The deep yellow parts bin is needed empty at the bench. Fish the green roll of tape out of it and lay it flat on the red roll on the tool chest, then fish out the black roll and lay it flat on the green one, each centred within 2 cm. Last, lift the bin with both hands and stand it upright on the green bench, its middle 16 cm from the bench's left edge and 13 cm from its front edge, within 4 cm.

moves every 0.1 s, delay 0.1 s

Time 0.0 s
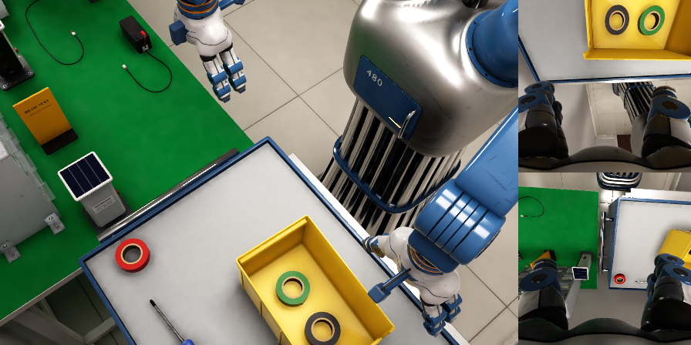C561 R479664394500600500561500421115t500428616i515570617m485570617e523587454 L555681307500600500439500579115t500572616i515429617m485429617e601590358

hold
L500499500
R500503500e500504500 Le501502501
R501507501e500507500 Le502505502
R501510501e500511500 Le503507503
R500512500e500513500 Le504509504
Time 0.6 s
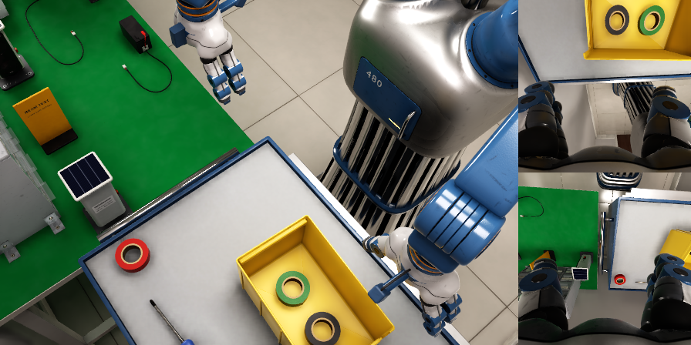C561 R480666394500600500561500421115t500428616i515570617m485570617e523589454 L555681307500600500439500579115t500572616i515429617m485429617e602592358

R500515500e500516500 Le504511504
R500517500e500518500 Le505513505
R500519501e500520500 L501499501e505514505
R501519501e500520501 Le505515505
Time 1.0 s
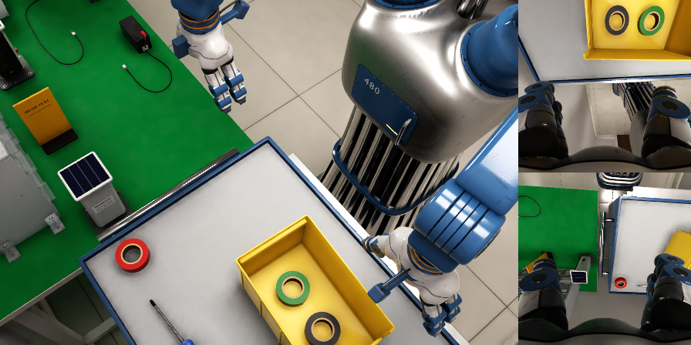C561 R479673394500600500561500421115t500428616i515570617m485570617e523597454 L555681307500600500439500579115t500572616i515429617m485429617e604597360

R501519500e500520500 Le504516504
R500519500e500519500 Le503515504
R500518500e500518500 Le503515504
R500516501e500516500 L500500500e502514503
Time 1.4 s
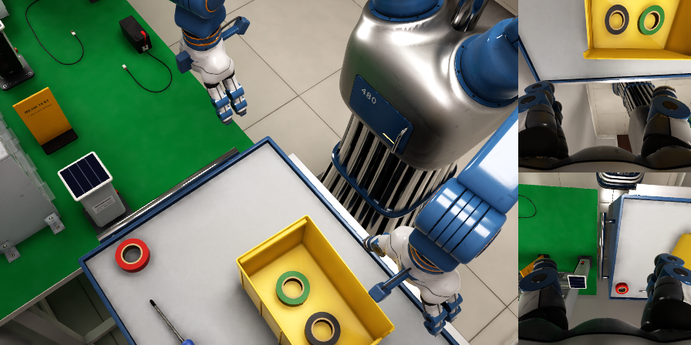C561 R479682394500600500561500421115t500428616i515570617m485570617e523606454 L555681308500600500439500579115t500572616i515429617m485429617e605604362

R501514501e500514500 Le502512502
R501511500e500511500 Le501510502
R500508500e500509500 L501501500
R500504500
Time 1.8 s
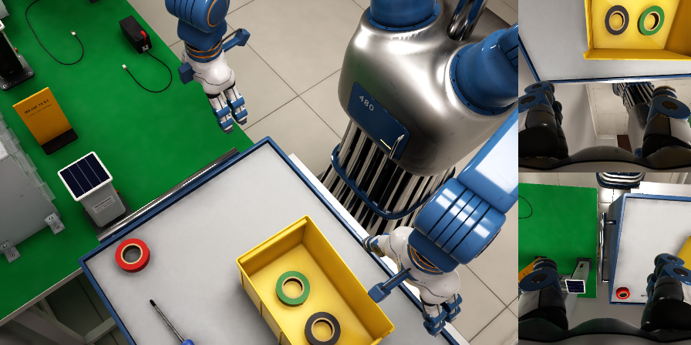C561 R479688394500600500561500421115t500428616i515570617m485570617e523611454 L555681308500600500439500579115t500572616i515429617m485429617e606608363

hold
hold
hold
L498501501500507502500t500499500i500502500m500502500
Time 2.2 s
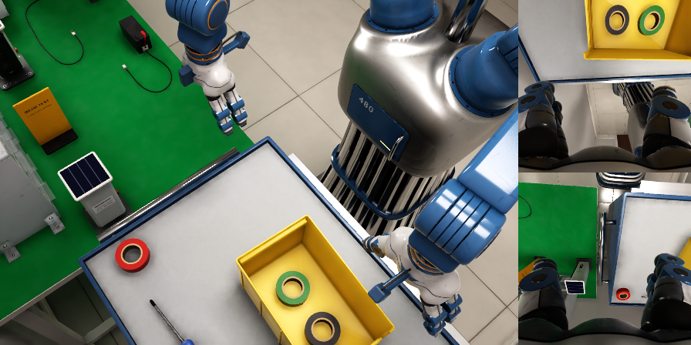C561 R479689394500600500561500421115t500428616i515570617m485570617e523611454 L555681307500600500439500579115t500572616i515429617m485429617e606608363

L496502502500515504500t500493500i500507500m500507500
L496502503501518504500t500488500i500512500m500512500
L496503503501517504500t500488500i500511500m500511500
L495503503501517504500t500489499i500511499m500511499
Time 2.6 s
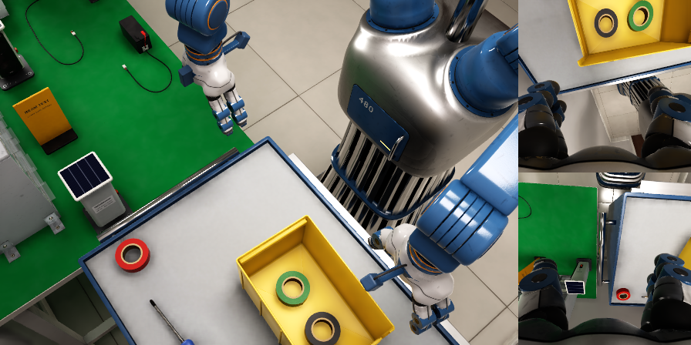C561 R479689394500600500561500421115t500428616i515570617m485570617e523611454 L553682308494600502460496592100t500562616i515440618m485440618e608608362

L495502502501517504500t500489500i500511500m500511500
L495502502501518504500t500489500i500511500m500511500
L496503502501518504500t500488500i500512500m500512500
L495503503501517505500t500489500i500511500m500511500
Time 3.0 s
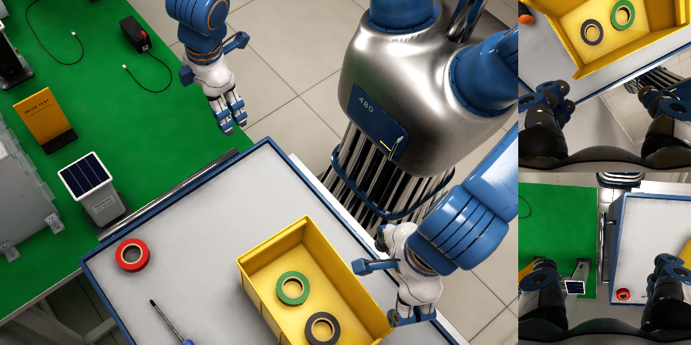C561 R479689394500600500561500421115t500428616i515570617m485570617e523611454 L551684309489599505487493599076t500550616i515451618m485451618e609609360

L495502503500517505500t500489500i500511500m500511500
L496502502500517504500t500488500i500512500m500512500
L496502502501517504500t500488500i500512500m500512500
L495502502501517504500t500490500
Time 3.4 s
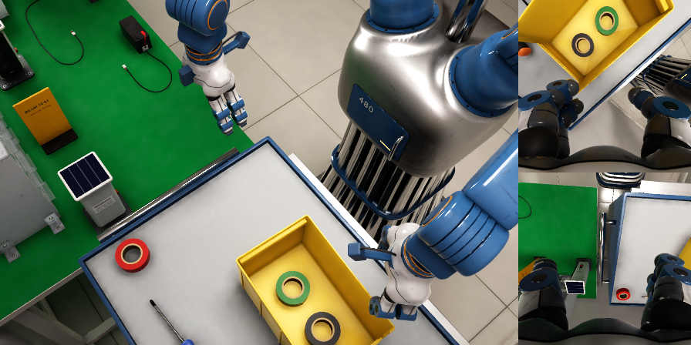C561 R479689394500600500561500421115t500428616i515570617m485570617e523611454 L549685310485598510513492599051t500538616i515463618m485463618e609611358

L495502502501517504500t500494498i500505499m500505499
L495502503501518505500t500498500i500502500m500502500
L496503503501518505500t500497499i500502499m500502499
L496503502500517504500t500491497i500508498m500508498
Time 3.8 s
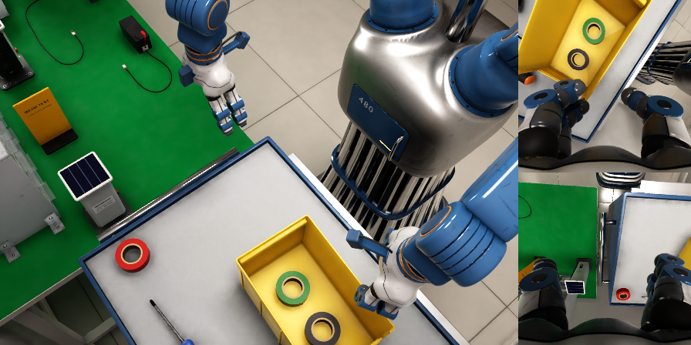C561 R479689394500600500561500421115t500428616i515570617m485570617e523611454 L547686311481597516540493591041t500532616i515468617m485468617e609613356

L496502502500517504500t500498500i500502500m500502500
L495502503501517504500t500497500i500502500m500502500
L495503502501517504500t500493497i500506498m500506498
L495502502501517504500t500500501i500501500m500501500
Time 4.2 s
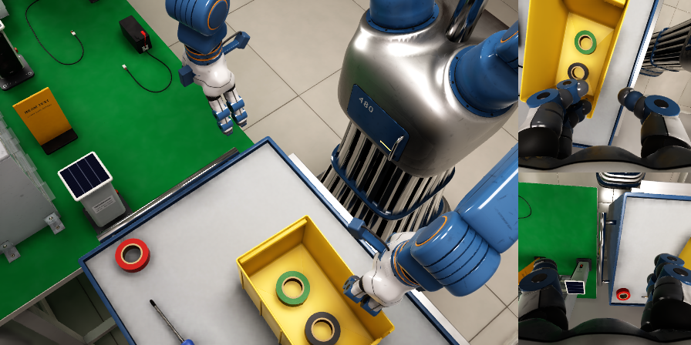C561 R479689394500600500561500421115t500428616i515570617m485570617e523611454 L544687312480596521563496578032t500527615i515472617m485472617e608616353

L495502502501517504500t500503501i500500501m500500501
L495502502501517505500
L496502503501516504500
L498502502500510502500
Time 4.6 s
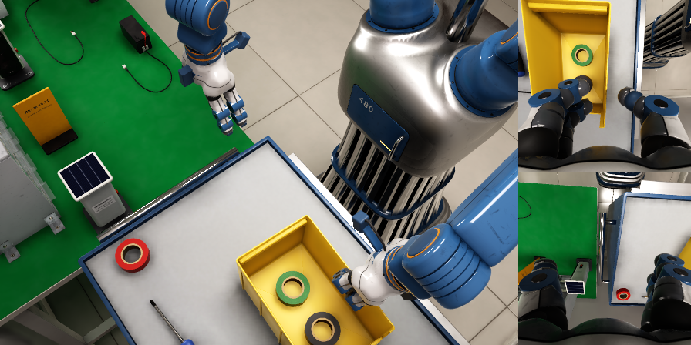C561 R479689394500600500561500421115t500428616i515570617m485570617e523611454 L542688313481594528581499559034t500529615i515472617m485472617e607620350

hold
hold
hold
L501515500t500495500i500505500m500505500
L502530500t500490500
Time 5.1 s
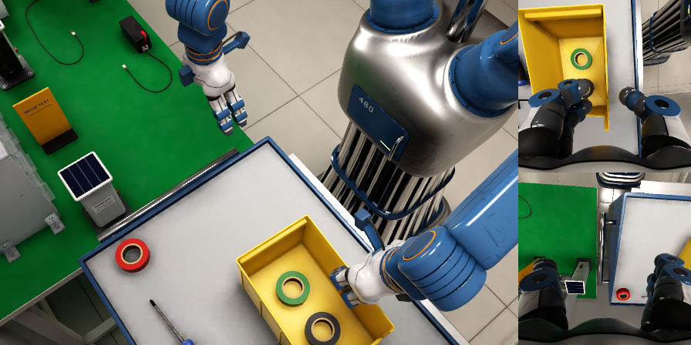C561 R479689394500600500561500421115t500428616i515570617m485570617e523611454 L542689313481594528583500556035t500530616i515472618m485472618e607620350

L502537500t500490500i500506500m500506500
L502536500t500495500i500506500m500506500
L502530501t500496500i500506500m500506500
L502521501t500498499i500502499m500502499
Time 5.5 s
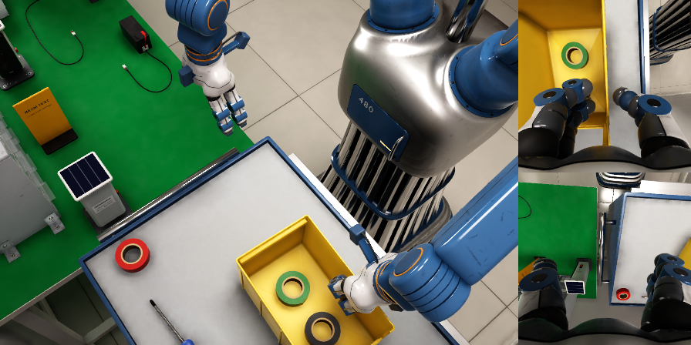C561 R479689394500600500561500421115t500428616i515570617m485570617e523611454 L543705313481594528583500556020t500521616i515478618m485478618e605625346

L501511500t500493497i500506497m500506497
L501503500t500499499i500502499m500502499
Lt500495498i500505498m500505498
Lt500494496i500507497m500507497
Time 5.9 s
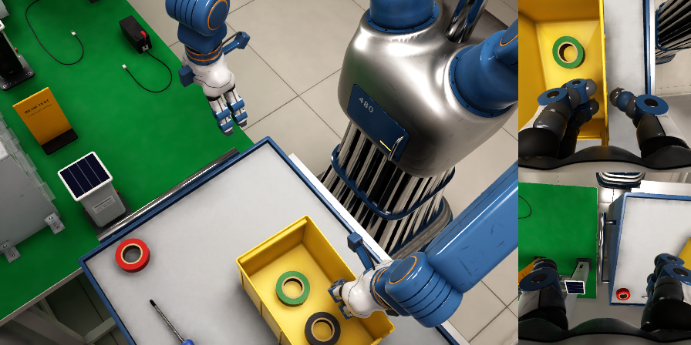C561 R479689394500600500561500421115t500428616i515570617m485570617e523611454 L543709313481594528582500557012t500517614i515482616m485482616e605626346

Lt500493496i500507497m500507497
Lt500495497i500505498m500505498
Lt500503504i500500503m500500503
Lt500508504m500494503
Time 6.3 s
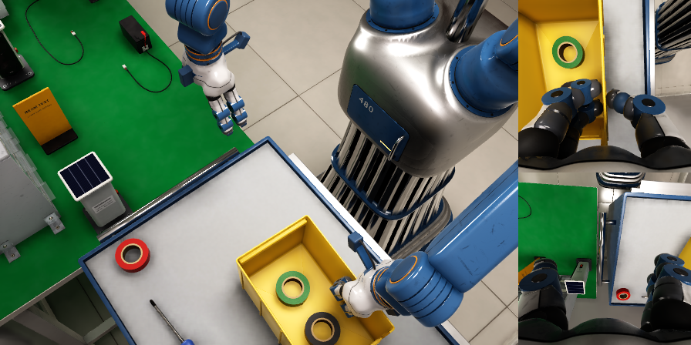C561 R479689394500600500561500421115t500428616i515570617m485570617e523611454 L543709313481594528582500557001t500512611i515488614m485488614e605626346

Li500500504
Lt500505502i500504504
Li500506502
Li500507500
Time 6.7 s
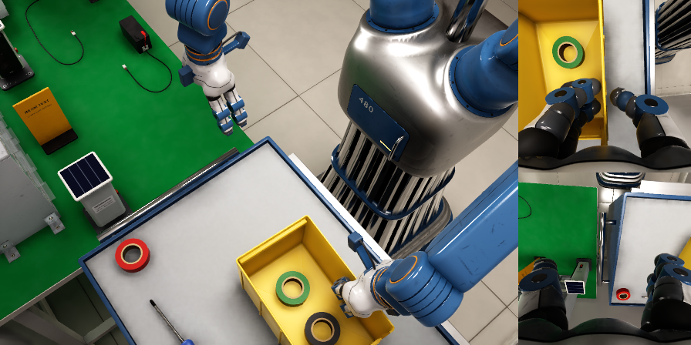C561 R479689394500600500561500421115t500428616i515570617m485570617e523611454 L543709313481594528582500557012t500519615i515487621m485483617e605626346

Lt500498499m500502499
Lt500490495i500510494m500508496
Lt500484490i500515490m500513493
Lt500484489i500516489m500513492
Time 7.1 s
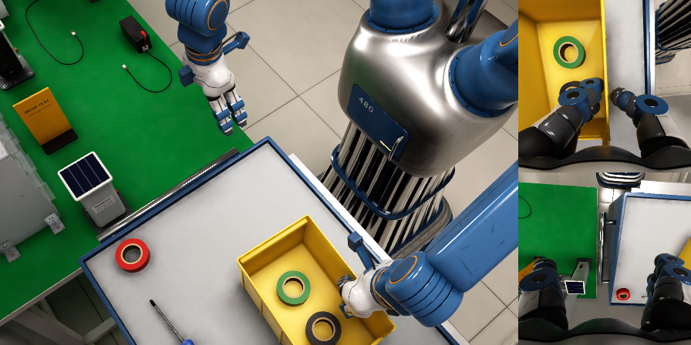C561 R479689394500600500561500421115t500428616i515570617m485570617e523611454 L543709313481594528582500557003t500516614i515494619m485486615e605626346

Lt500487491m500510494
Li500515491m500506497
L499499503500499501500t500489493
L498499506500496501500m500507496
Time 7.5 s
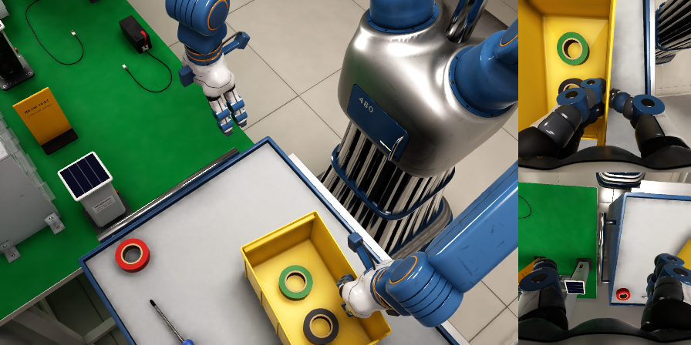C561 R479689394500600500561500421115t500428616i515570617m485570617e523611454 L543709313481594528582500557000t500513613i515495618m485491613e605626346

L496499510500492500500
L493499515500488500500
L490499518500485500500t500486491i500515490m499510495
L489499520500483500500
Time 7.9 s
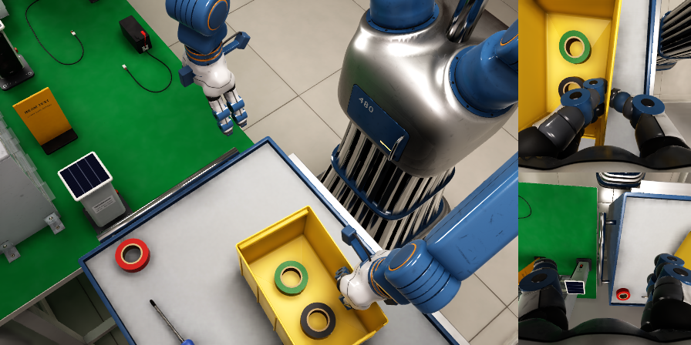C561 R479689394500600500561500421115t500428616i515570617m485570617e523611454 L540709318476594525573501568000t500513613i516496618m486490613e606621349

L488499520500483500500
L488499519501483500500i499514491m499511493
L487499519501483500500
L486500519500483500500
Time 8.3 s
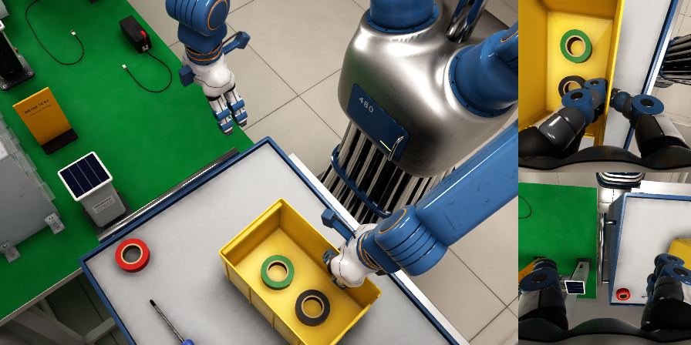C561 R479689394500600500561500421115t500428616i515570617m485570617e523611454 L535709326471594518553500585000t500513614i516496618m486491614e605616354

L486500518500483500500
L485499518500483500500
L484499517500483500500
L484500516500484500500t500485490i499513492m498511492
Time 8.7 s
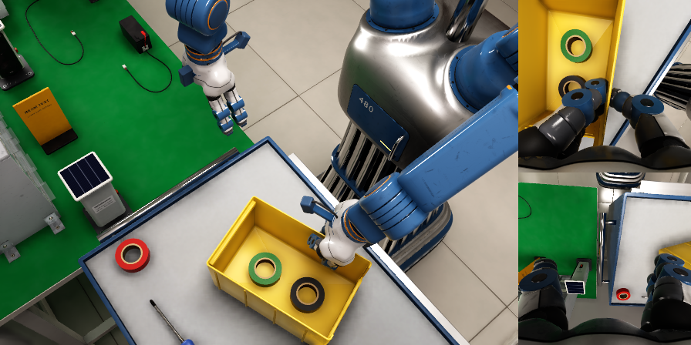C561 R479689394500600500561500421115t500428616i515570617m485570617e523611454 L528709334467594510529500596000t500513614i516496617m486491614e600612361

L484500516500484500500
L483499516500483500500
L483499514500483500500
L484500512500484501500
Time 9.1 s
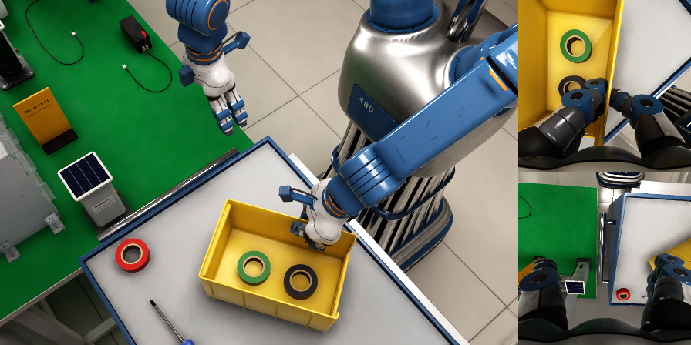C561 R479689394500600500561500421115t500428616i515570617m485570617e523611454 L521709341466594501505500600000t500513614i516496618m485491614e593610368

L487500510500487501500m499512491
L491499508501491500500
L494499504500495500500
L498500501500498500500
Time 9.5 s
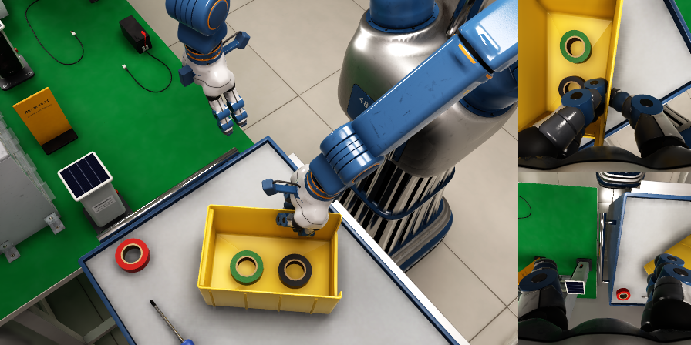C561 R479689394500600500561500421115t500428616i515570617m485570617e523611454 L515709345466594496487500599000t500513614i516496618m485491614e588609373

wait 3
Li499512492m498513490
hold
hold
Lt500493495i500507496m499507495
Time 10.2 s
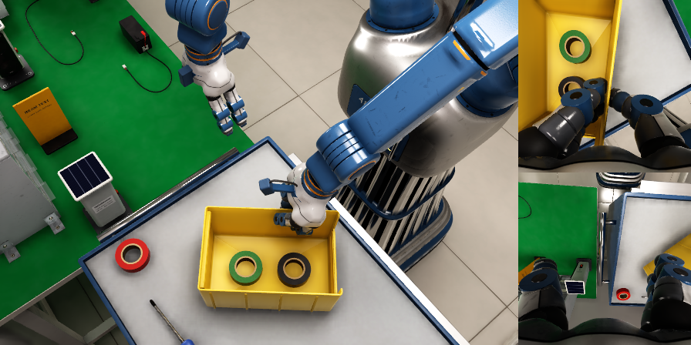C561 R479689394500600500561500421115t500428616i515570617m485570617e523611454 L515709345466594495487500599000t500513614i516495618m485490614e588609373

Lt500501500i500501500m500501500
Li500499500m500499500
L501500501t500502500m500499500
Lt500502500i500498501m500498500
Lt500502500i500497502m500497500
Lt500510500i499490502m499488501
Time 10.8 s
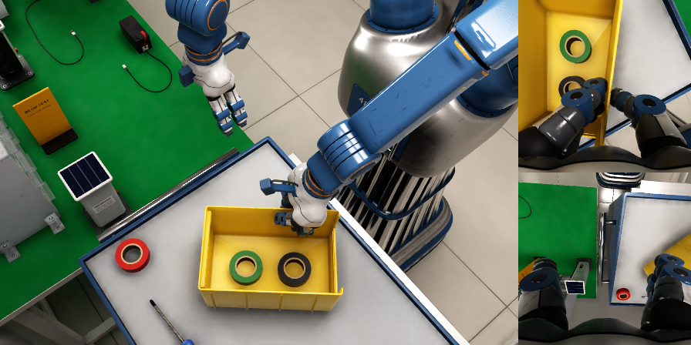C561 R479689394500600500561500421115t500428616i515570617m485570617e523611454 L515709345466594495487500599002t500516615i516494619m486488615e588609373

Lt500516501i499474496m499484502
Lt500519501i499472497m499483502
Lt500521501i500470498m500477502
Lt500517501i500478500m500480502
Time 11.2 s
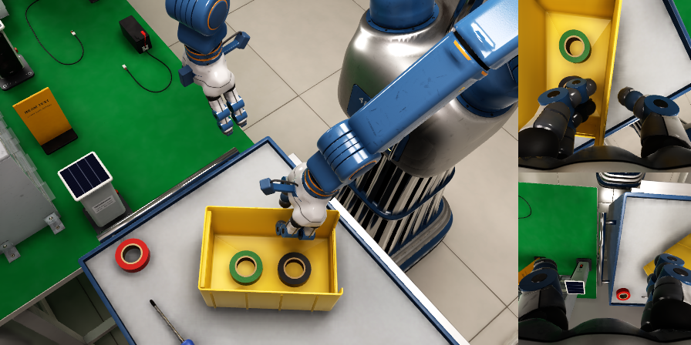C561 R479689394500600500561500421115t500428616i515570617m485570617e523611454 L515709345466594495487500599038t500534616i515473617m485472617e588609373

Lt500510500m500486500
Lt500504500m500493500
hold
L500492500
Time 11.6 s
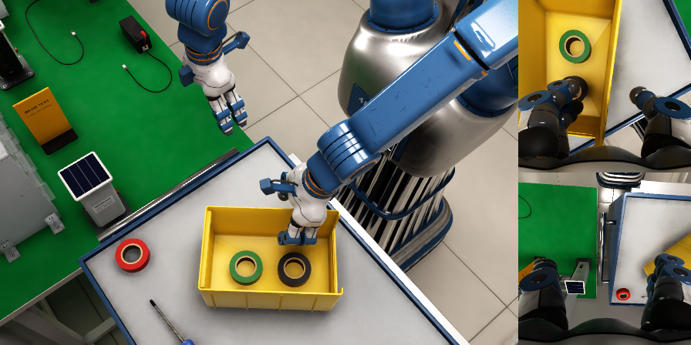C561 R479689394500600500561500421115t500428616i515570617m485570617e523611454 L515709345466594495487500599061t500543616i515460617m485459617e588609373

L500480500
L501471500499501502500
L501468500498503506500
L499472497497505509500
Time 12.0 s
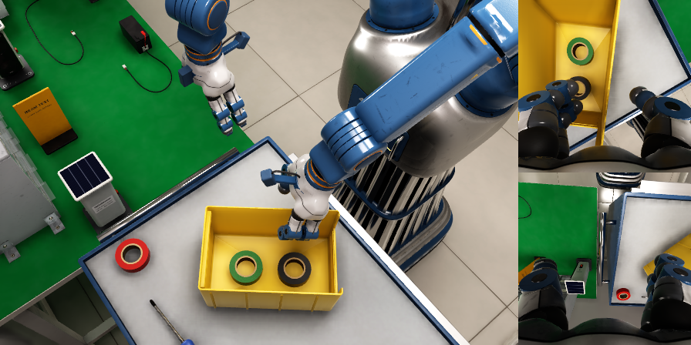C561 R479689394500600500561500421115t500428616i515570617m485570617e523611454 L515698345462592495489501599061t500543616i515460617m485459617e594605375

L495481490496506512500
L491491484495507513500
L489499480495507513500
L487502478495507514500
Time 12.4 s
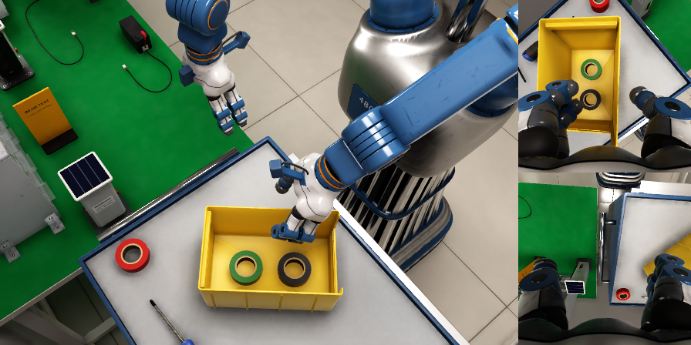C561 R479689394500600500561500421115t500428616i515570617m485570617e523611454 L512694339445583493498507600061t500543616i515460617m485459617e601606369

L488504478495507515500
L489505478495507514500
L489504479495507513500
L492502485496505510500
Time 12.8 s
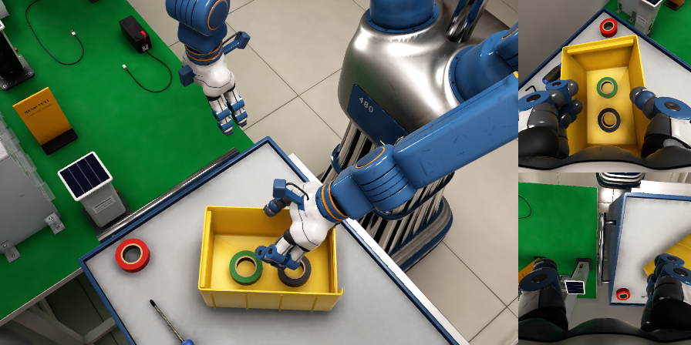C561 R479689394500600500561500421115t500428616i515570617m485570617e523611454 L507695329429570494507515599061t500543616i515459617m485459617e607616354

L497500493
L499499499500500502500
hold
hold
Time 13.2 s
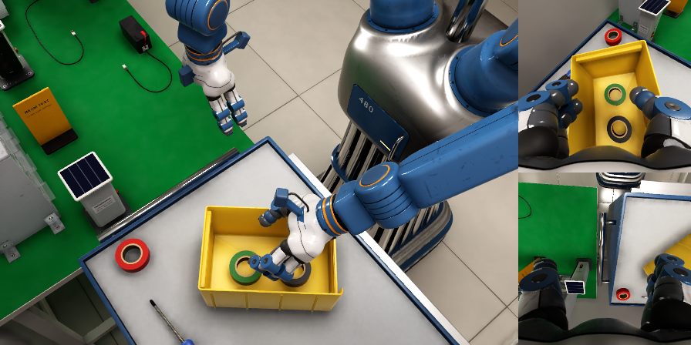C561 R479689394500600500561500421115t500428616i515570617m485570617e523611454 L506695327426566494507517598061t500543616i515459617m485459617e609619351

L496513501
L492525502
L488535501
L486540501
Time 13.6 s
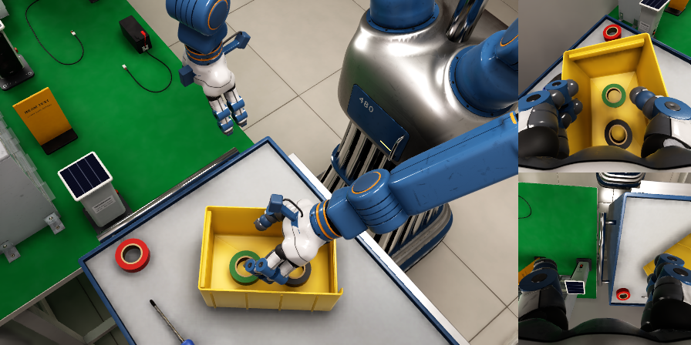C561 R479689394500600500561500421115t500428616i515570617m485570617e523611454 L502705328426566494507517598061t500543616i515459617m485459617e604625347

L486542502
L488539501499501501500
L492534501
L495528501500500500500
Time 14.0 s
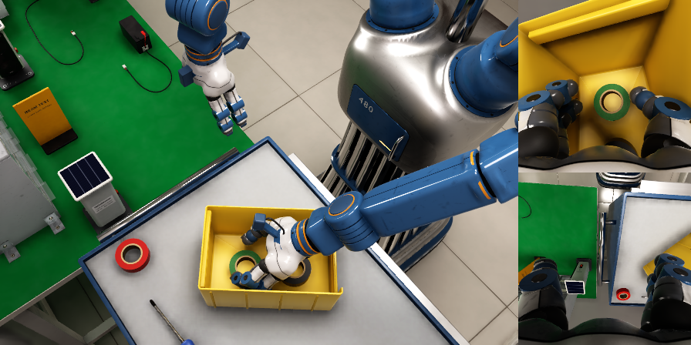C561 R479689394500600500561500421115t500428616i515570617m485570617e523611454 L497723328425566494508517598061t500543616i515459617m485459617e598639341

L497522501
L498516501
L499508501
hold
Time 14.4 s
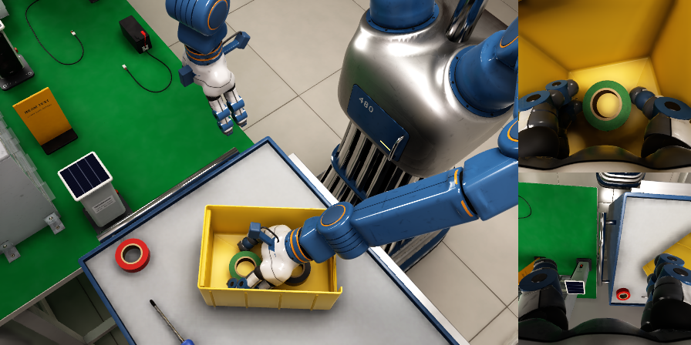C561 R480688394500600500561500421115t500428616i515570617m485570617e523611454 L496729328425566495508517598061t500542616i515459617m485459617e596644339

hold
Lt500497500i500503500m500503500
Lt500495500i500505500m500505500
hold
Lt500497500i500505500m499500500
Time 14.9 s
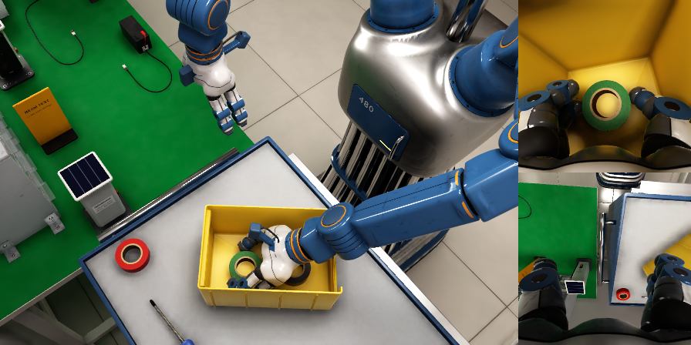C561 R480689394500600500561500421115t500428616i515570617m485570617e523611454 L496729328425566495508516598057t500541616i515462617m485461617e596644339

Lt500501500i500505500m500499500
Li500505500
Lt500496499i500502499m500504499
Lt500487497i500507498m500511498
Lt500480494i500512496m500517496
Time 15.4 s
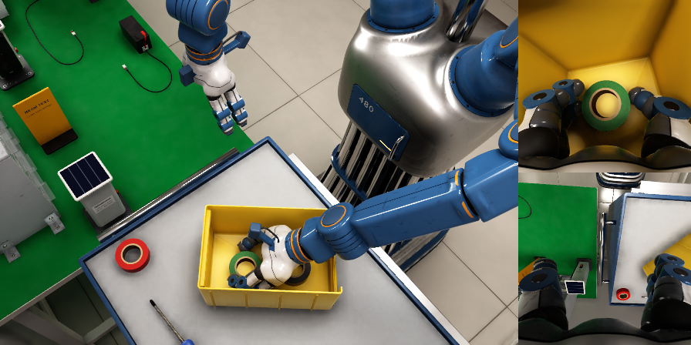C561 R480689394500600500561500421115t500428616i515570617m485570617e523611454 L496729328425566495508516598054t500540616i515467617m485461617e596644339

Lt500480493i500513495m500517495
R500500500 L501501499t500481494i500511496m500520495
L503489499m500523494
L505475500
